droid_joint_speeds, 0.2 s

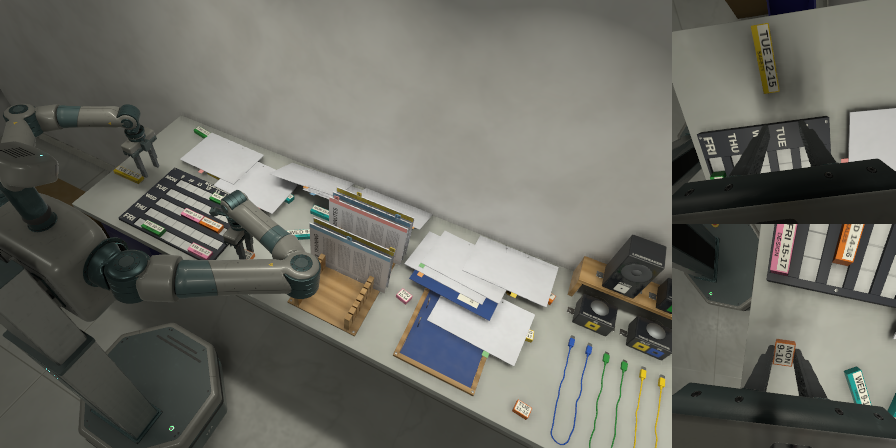R joints 82 61 -89 134 83 -88 -20, 433 -285 88, 0 0 -100, 100 6 0, 35. L joints 86 52 -92 107 -94 86 -34, 582 300 88, 0 0 -100, 100 2 0, 54. Torso joints 661. Base. Camera -234 -987 1387, 56 30 -77, 49 -87 2

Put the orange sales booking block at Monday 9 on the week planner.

[0.09, -0.63, 0.02, -0.26, 0.10, -0.09, 0.41, 1.00, 0.17, 0.46, -0.15, -0.02, 0.10, -0.06, -0.48, 0.58, -0.030, 0.000, 0.000, 0.00]
